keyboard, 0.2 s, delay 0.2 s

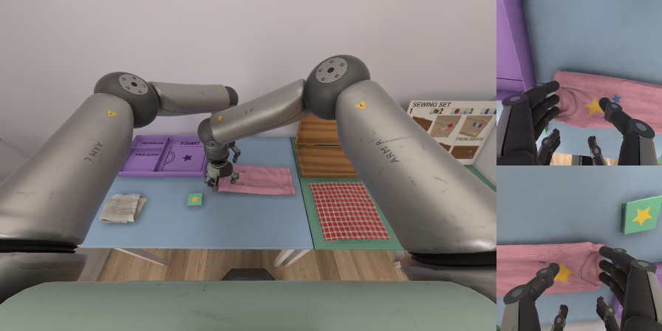R -107 589 380, -4 99 12, -100 -5 1, 61, tips 0 -40 145, 23 39 146, 0 39 147, -23 38 146. L -104 586 494, -4 99 -12, 100 4 0, 61, tips 0 40 145, 23 -38 146, 0 -39 147, -23 -38 147. Base. Head 0 52. Camera 1443, 0 79 62, 100 0 0

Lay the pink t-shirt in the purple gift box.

R> d3 f12 w1 i1 L> d2 f8 w3 i1
